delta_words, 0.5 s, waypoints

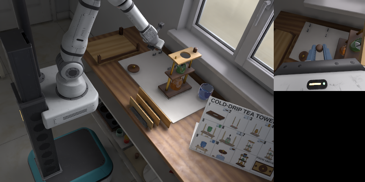R 219 863 1206, 36 75 56, 84 1 -55, 21. Base. Camera 1884, 8 71 69, 99 -11 0

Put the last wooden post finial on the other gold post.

R right 71 up 61 near 85 cw 16 close 21 B500500500
